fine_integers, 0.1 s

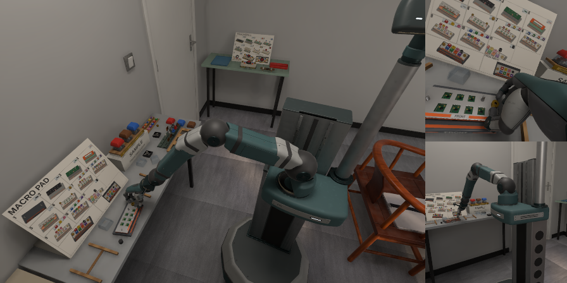R 313 -653 777, 35 -4 -94, -11 -99 0, 13, tips 17 27 107, 17 67 108, 6 44 72. Base. Camera 696 -69 1691, -69 -31 -65, -41 91 1
31267,-65319,77668,30636,-1719,5601,1307,1718,2713,10686,1740,6655,10784,633,4386,7167,0,0,0

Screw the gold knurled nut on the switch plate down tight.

31233,-65363,77670,31309,1956,2626,1218,1721,2754,10678,1702,6690,10845,633,4341,7327,-5,0,-6
